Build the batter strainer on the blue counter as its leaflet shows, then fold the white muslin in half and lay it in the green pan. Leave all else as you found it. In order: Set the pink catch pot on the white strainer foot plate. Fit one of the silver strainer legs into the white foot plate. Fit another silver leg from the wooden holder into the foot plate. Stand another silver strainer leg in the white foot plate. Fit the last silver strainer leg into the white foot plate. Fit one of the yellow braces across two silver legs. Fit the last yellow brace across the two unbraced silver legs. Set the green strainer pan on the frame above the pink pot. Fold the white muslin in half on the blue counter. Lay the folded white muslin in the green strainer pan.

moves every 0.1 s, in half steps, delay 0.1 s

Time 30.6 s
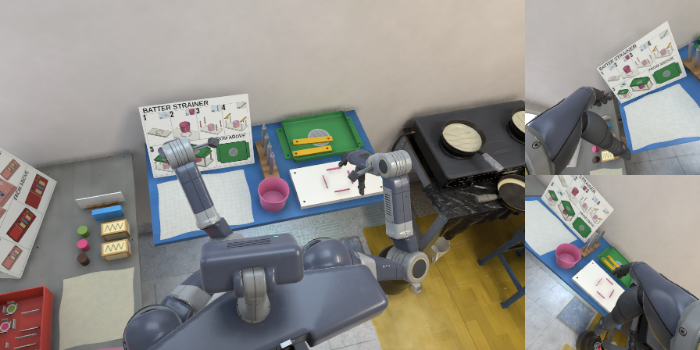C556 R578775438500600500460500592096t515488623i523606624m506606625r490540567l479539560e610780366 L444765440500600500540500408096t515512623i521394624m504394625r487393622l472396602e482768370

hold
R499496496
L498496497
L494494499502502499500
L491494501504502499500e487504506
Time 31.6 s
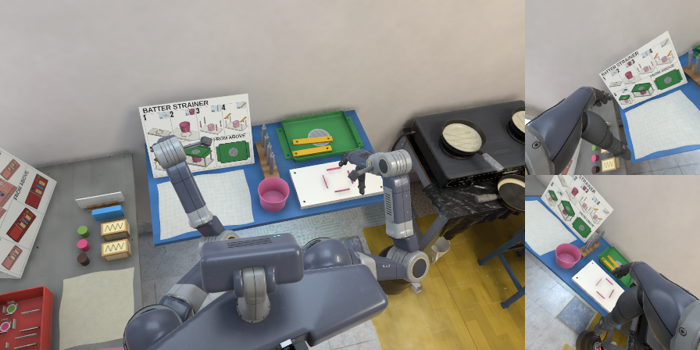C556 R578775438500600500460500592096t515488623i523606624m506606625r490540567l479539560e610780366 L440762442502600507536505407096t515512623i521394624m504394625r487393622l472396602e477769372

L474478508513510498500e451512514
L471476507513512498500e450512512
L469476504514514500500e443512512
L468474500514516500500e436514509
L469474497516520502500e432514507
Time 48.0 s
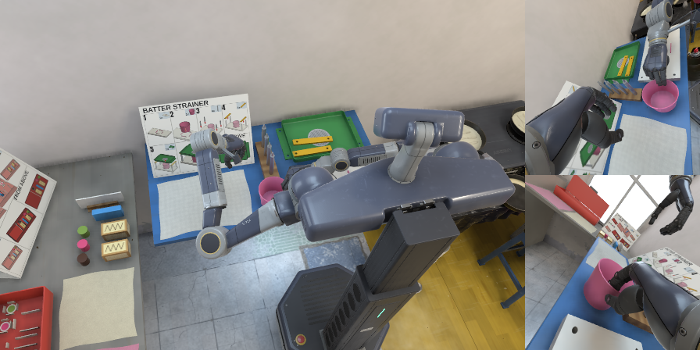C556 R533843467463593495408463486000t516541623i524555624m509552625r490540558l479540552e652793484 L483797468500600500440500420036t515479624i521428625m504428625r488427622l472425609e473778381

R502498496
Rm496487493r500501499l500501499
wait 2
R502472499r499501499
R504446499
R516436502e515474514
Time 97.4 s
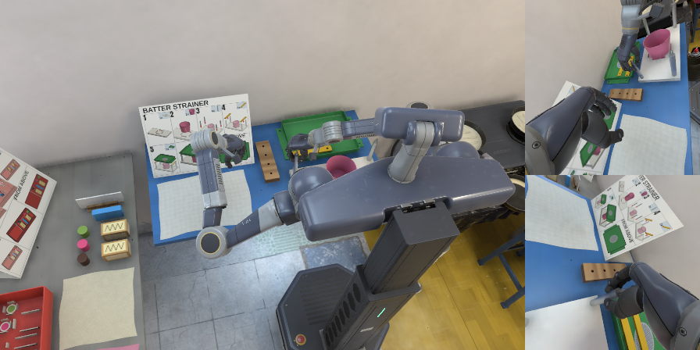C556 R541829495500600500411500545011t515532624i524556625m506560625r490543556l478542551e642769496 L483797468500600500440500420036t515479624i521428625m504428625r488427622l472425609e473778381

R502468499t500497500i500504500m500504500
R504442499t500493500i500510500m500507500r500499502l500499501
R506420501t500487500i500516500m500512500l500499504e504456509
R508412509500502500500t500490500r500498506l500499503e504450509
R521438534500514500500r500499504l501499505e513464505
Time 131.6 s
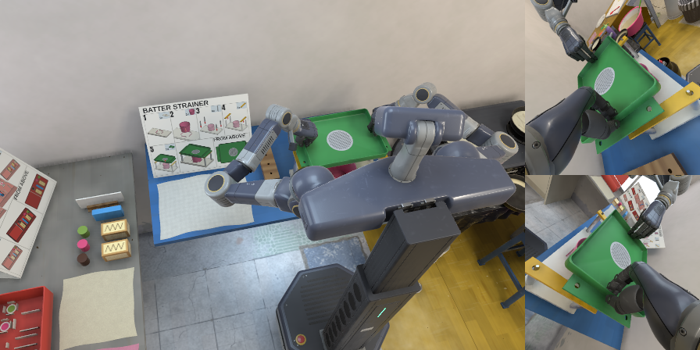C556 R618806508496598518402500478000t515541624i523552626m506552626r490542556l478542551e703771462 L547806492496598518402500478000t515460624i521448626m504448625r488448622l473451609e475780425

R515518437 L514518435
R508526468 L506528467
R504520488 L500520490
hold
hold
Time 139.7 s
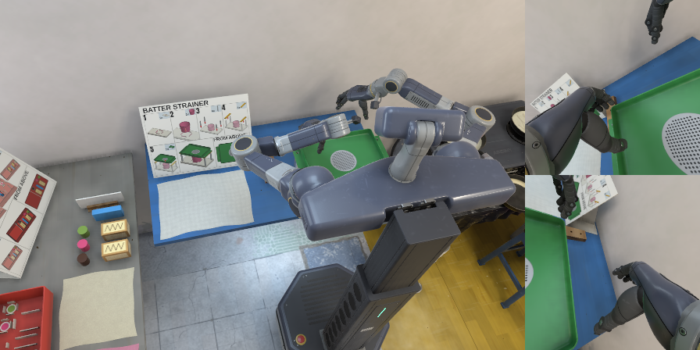C556 R595802534503600504412500547096t515488623i522606624m504607625r488606622l472603603e685762484 L554803495496600497544500410072t515497624i521410625m504410625r488410622l472408608e494771457

B502508522
B503513534
B504517545
B505520554
B506523561
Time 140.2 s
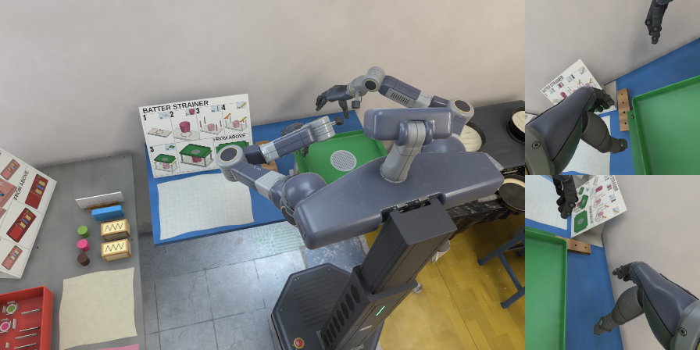C556 R571802533502600504407500536096t515488623i522606624m504607625r488607622l472604603e670762492 L535803489496600497554500416072t515497624i521410625m504410625r488410622l472408608e483771446

B506526567
B506527572
B506528576
B506529577
B506528575
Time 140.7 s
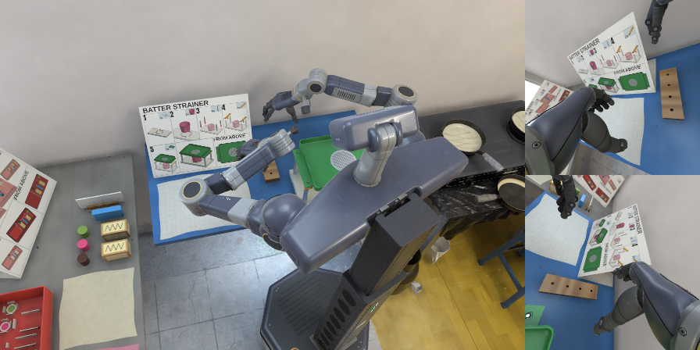C556 R519802520501600505400501510096t515488623i522606624m504607625r488607622l472604603e627762508 L496803469497600496575500434072t515497624i521410625m504410625r488410622l472408608e458771414

B506527572
B505525567
B505523560
B505520553
B504516543
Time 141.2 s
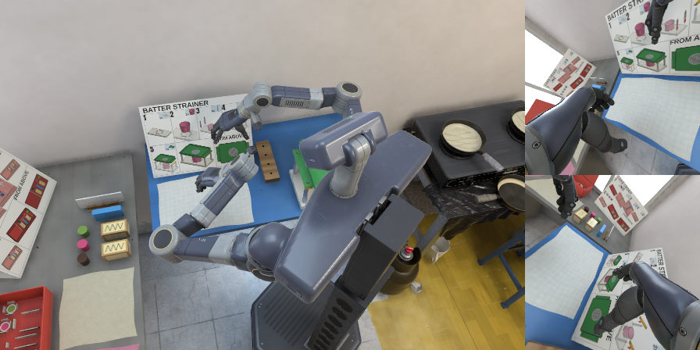C556 R475802495500600505401501484096t515488623i522606624m504607625r488607622l472604603e580762511 L466803439498600496589500455072t515497624i521410625m504410625r488410622l472408608e443771376

B503512533
B502508521
B501503510
hold
hold
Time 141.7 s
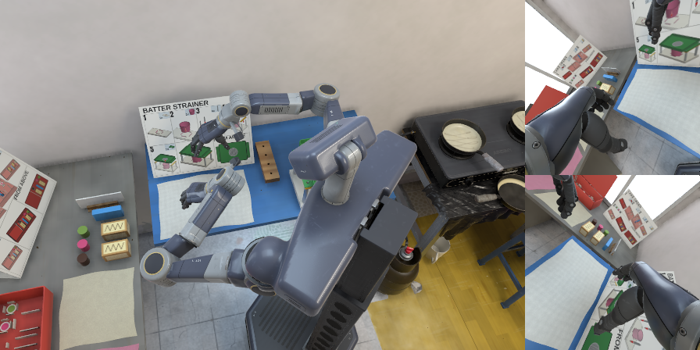C556 R461802484500600505403501475096t515488623i522606624m504607625r488607622l472604603e561762508 L457803427499600496593499463072t515497624i521410625m504410625r488410622l472408608e439772359

hold
hold
hold
R493524497500496500500t500506501i499494501m500493500r500493500l500495503 L501524504500496500500e497488502
R484552498500490500500t500511501i499488501m500488500r500488500l500491505 L500552514500492500500e494478506
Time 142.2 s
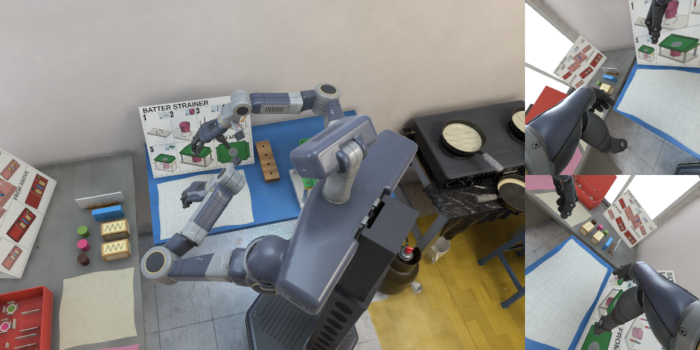C556 R461803484499600505403500475096t515488623i522605624m504606625r488607622l472604603e561762509 L458803428499600495593500464072t515497624i521410625m504410625r488410622l472408608e439771359

R476576500502486499500t500514501i500487501m500488500r500489500l500491505 L499574520500486500500e498490516
R471590500502484499500t500506500i500496500m500495500r500491500l500497502 L497588524501484497500e510518522
R470596499500484500500t499504500i500496500m500495500r500496500l500497501 L496596527501484497500e518542524
R472594497500484500500t500504500i500498500m500499500r500497500 L498596526500484500500e522544529
R472594497502484499500t500512500i500494500m500497500 L500594524500484500500e523540530
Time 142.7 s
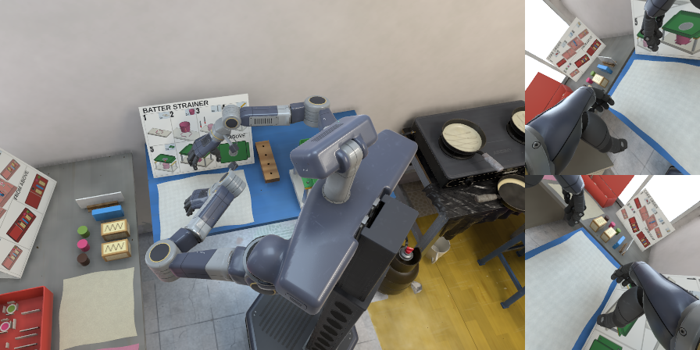C556 R454826485500600505408502462075t515502624i521592626m504592625r488592622l472593608e555772505 L457827435501600494597498477072t515497624i521410625m504410625r488410622l472408608e441773364

R473590499503484501500t500503500i500499500m500499500 L500590524502484499500
R477572498501488502500t500497500m500498500l501499501 L499572520502486499500
R484550498500492500500 L499550513500492500500
R493524497l500499500 L501524504500496500500
R501506497501498502500 L502506499
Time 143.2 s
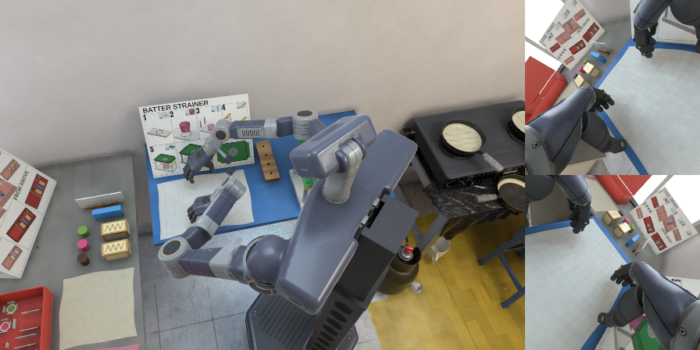C556 R447846485500600505413503451071t515504625i521590626m504590625r488591622l473591609e546783498 L456846441502600494599497488072t515497624i521410625m504410625r488410622l472408608e447783371

hold
hold
R501516502500502500500 L500518500501502502500
R502536503500504500500 L498536501501504502500e504506502
R503540501500504500500 L499540503
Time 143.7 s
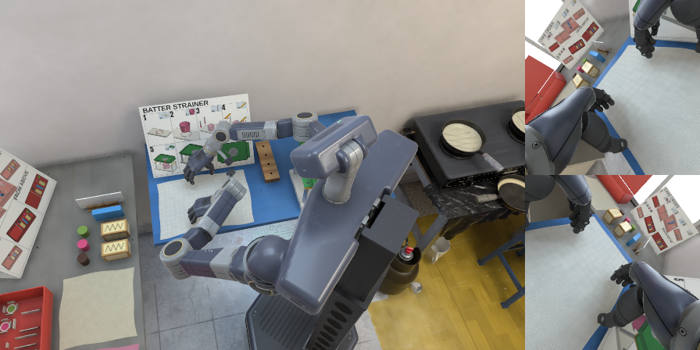C556 R447849485499600506412502452071t515504625i521590626m504590625r488591622l473588609e546784497 L456849441502600495599498488072t515497624i521410625m504410625r488410622l472408608e448785371

R503534501e494508492 L499534503500502500500
R504518499502502499500e495502496 L502520499
Re496502498
hold
R502498499
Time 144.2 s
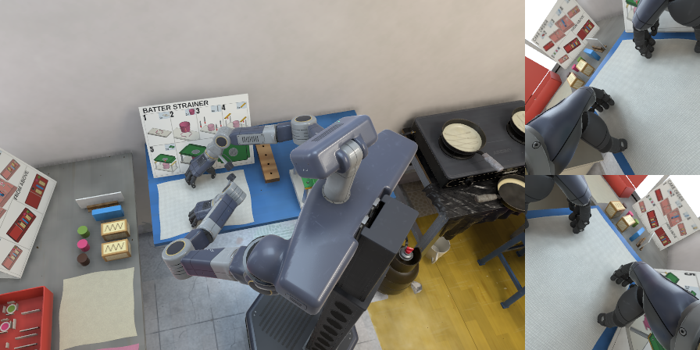C556 R448855486500600506412503453071t515504625i521590626m504590625r488591622l473588609e545787495 L456855441502600495599498486072t515497624i521410625m504410625r488410622l472408608e449786371

hold
R502500499 L502500499
L502502499
R501500497 L501504497
R501502497 L501504497
L501504497
R502500499 L501506497
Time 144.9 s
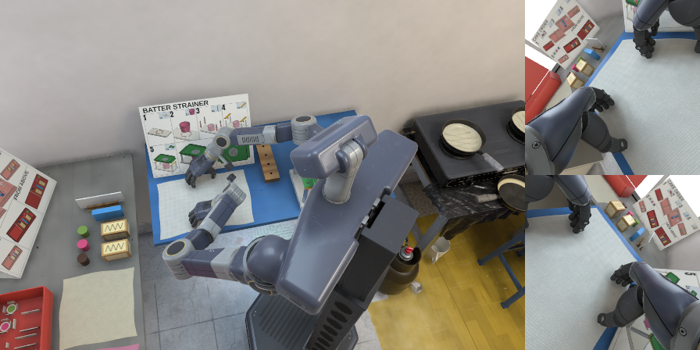C556 R448856486500600506411503454071t515504625i521590626m504590625r488591622l473588609e545787495 L456856441501600495599498486072t515497624i521410625m504410625r488410622l472408608e449787371

Ri500501500 Lm500499500
hold
R501500497500500500500
hold
Rt500504500i501497500m500496500r499497500l500498500 Lt500495500i500505500m500504500r500504500l500504501
R503500501t500511500i500489500m500488500r499489500l500490500 L503504498t500487500i500513500m500512500r500511500l500512501
R504500499t500511500i500489500m500488500r500489500 L506504498i500513500m500512500r500512500l500512500
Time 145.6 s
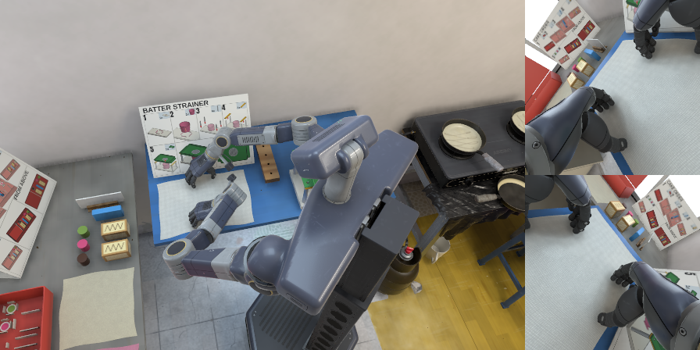C556 R448856486500600506411503454068t515506625i521589625m504588625r487589622l473585610e545787495 L456856442500600495599499486068t515494624i521411625m504412625r488412622l473411609e449787371

R507500500t500511500i500489500m500488500r500489500 L511504498t500489500i500509500m500512500r500512500l500508499
R510500500t500509500i500489500m500495500r500495500l499500499 L513506498t500501500i500502500m500499500r500503500l500501499
R510500500t500502500i500495500m500495500r500494500l499497500 L513504498t500496500i500506500m500500499r500502500l500501500
R510500500t500503500i500494500r500495500l500496500 L513504498t500499500i500501500m500504500r500503500l500504500
R507500500i500497500m500499500r500493500l500494500 L512504499t500496500m500505500
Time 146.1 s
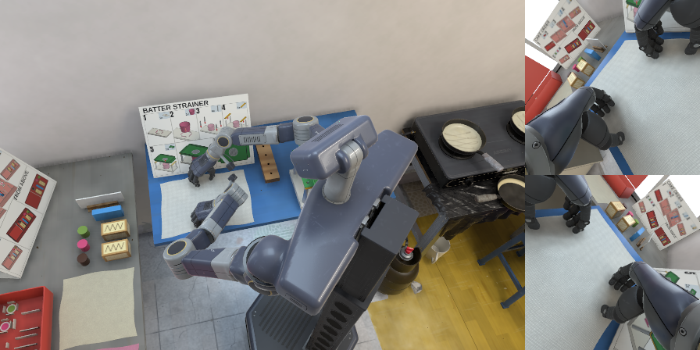C556 R449856486500600506411502454041t515519625i521577626m504574626r487575622l472577609e547788495 L457856442500600495599499487051t515483624i521413625m504422625r488424622l472422609e450787372

R507500500t500509498i500493499m500498499l500495500 L512504499t500496500m500504500
R507502500t501516497i500489498m500495499r500496500l500496500 L512504499i500505501m500499500r500498500l500498500
R508502502t501516496i500489498m500494499r500497500l500497500 L513504501t501489498i500511501m500502500r500498500
R508502502t499494501i500499500m500501500r500503500l500503500 L513504501t501483496i500516500m500504499
R507500500m500504501 L512506499t501483496i500517500m500505499l500500501
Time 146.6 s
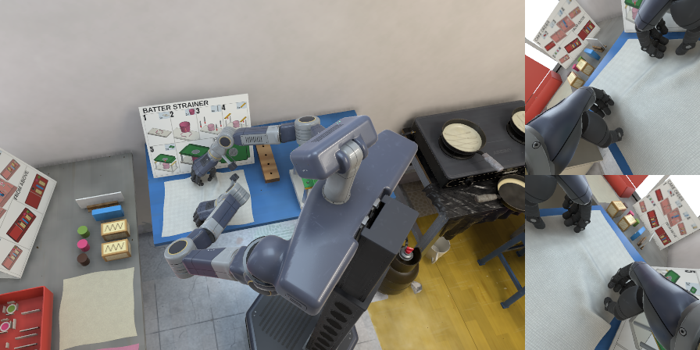C556 R451856486500600506411503454017t516535621i521567624m504568624r487568622l472570609e549788496 L458856442500600495599499487040t515474623i520411625m504427625r488425622l472423609e450788372

R507500500i500505502 L513506498t501489497i500516499m500505499r500502500l500502500
R501498497t500496501i500505501 L501498497500500500500t499507503i501502500m500499501l500502500
R498500497 Lt500502502i501505500m500502501r500503500l500502500
L497500499t501492498i500507499m500504499r500503500l500502500
Ri500504501 Lt501486495i500509499m500506498l500503500
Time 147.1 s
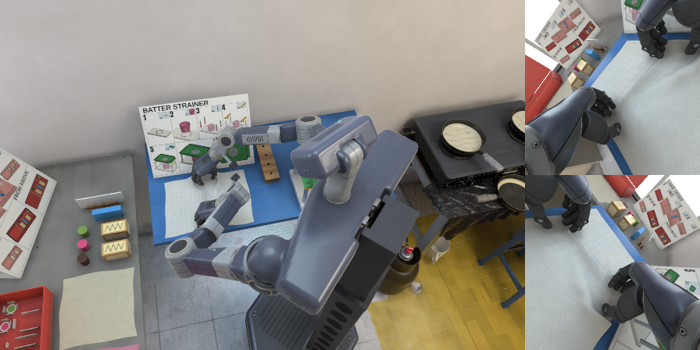C556 R452856487500600506411503454034t515522624i521570625m504572625r487572622l472574609e549788496 L459856442500600495599500487025t516466623i521421625m504431625r488428622l472425609e450788373

Ri500505501 Lt501489496i500508499m500505499r500503500l500503500
Lt498521505i500503501m500493502r500499500l500499500
Rt500506500i500497501m500495500r500494500l500495500 L501498497t498512506i500503501m500501502r500506500l500505500
R499496498499500503500i500496500 L501496497i500503501
R501494497t500505500i500494500m500495500r500494500l500495500 L499496498i500505500r500506500
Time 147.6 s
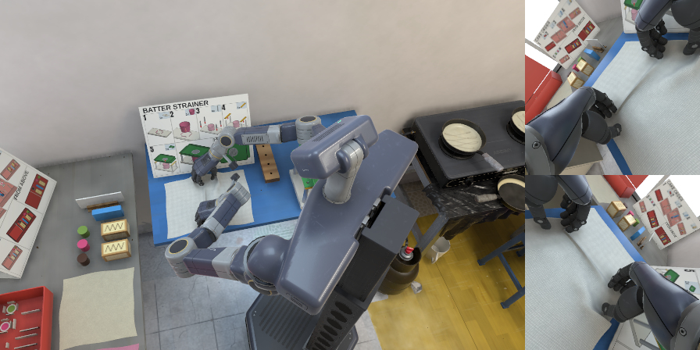C556 R452856487500600506412502453029t515525625i521569626m504569626r487569622l472571609e549788496 L459856442500600495599499487022t515469624i521429626m504434625r488433622l472430609e450788373

R501496497499500503500t500505500i500493500m500495500r500494500l500495500 Lt500495500i500506500m500505500r500506500l500506500
Rt500505500i500494500m500495500r500494500l501494500 L502496499t500495500i500506500m500505500r500506500l500506500
Ri500494500m500495500r500494499l501494500 Lt500495500i500506500m500505500r500506500l500506500
Rt500505500i500493500m500495500r500494499l500494500 Lt500495500i500507500m500505500r500506500l500506500
Rt500505500i500494500m500495500r500494500l500494500 Lt500495500i500507500m500505500r500506500l500506500
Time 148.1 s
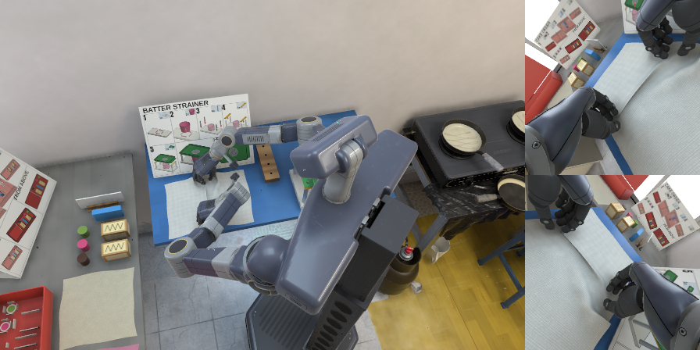C556 R451855486498600505412501453013t515532625i521559626m504562626r487559622l473562609e550789496 L458855442500600495599499487007t515462625i521437626m504442625r488442622l472439609e450788373

Rt500505500i500493500m500494500l500494500 L501500497t500494500i500507500m500505500r500506499l501506500
Rt500505500i500493499m500494500r500495500l500494500 Lt500494500i500508499m500505500r500506499l501506500
Rt500505500i500492498m500494500r500494500l500494500 Li500508499m500505500r500505500l500506500
Rt500505500m500494500r500494500l500494500 Lt500496499i500507499m500506500r500504500l500505500
Rt500506500m500494500r500495500l500495500 Li500507499
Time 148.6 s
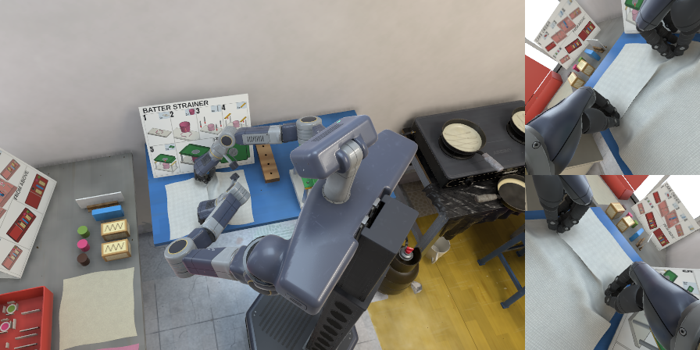C556 R451855486498600505412501453000t515539625i521550625m504553626r487551622l472553610e550789496 L458855442500600495599499487000t515457626i521446626m504449626r488451622l472449610e450788373

Rt500507499m500495499 Lt501492498i499505499m500502499
Rt500508499 Lt501486495i499507497m500503497
Rt501509497i499495499 Lt502480493i498510496m501505497
Rt502515494i499492497m500496498 Lt503478492i499511496
Rt502522492i498486495m501493497 Lt503478492i499510496m501505497
